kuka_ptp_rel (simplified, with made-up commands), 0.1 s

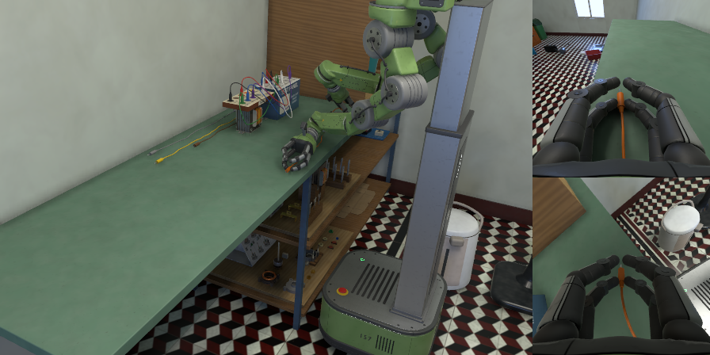R joints -17 -48 87 60 69 155 -27, 347 -284 89, -14 -70 -70, -82 48 -31, 3, tips 18 -10 146, 18 10 146, -18 11 147, -18 -11 147. L joints -33 -36 74 34 57 149 -33, 348 264 29, 2 95 -30, 100 -2 0, 3, tips 18 9 147, 18 -10 147, -18 -12 148, -18 12 147. Torso joints 690. Base. Camera -300 1691 742, 41 -80 -44, -88 -47 3

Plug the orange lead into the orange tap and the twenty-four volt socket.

R: PTP_REL {A1 0.74, A2 1.35, A3 -0.16, A4 0.44, A5 0.52, A6 -0.09, A7 0.63}
R: GRIP(3.4)
R: SET_middle({middle_x 0.0, middle_y 0.0, middle_z -1.0})
R: SET_ring({ring_x 0.0, ring_y 1.0, ring_z -1.1})
L: PTP_REL {A1 0.05, A2 -1.07, A3 1.29, A4 1.45, A5 -0.18, A6 0.46, A7 0.40}
L: GRIP(2.8)
L: SET_ring({ring_x 0.0, ring_y -0.7, ring_z -1.2})
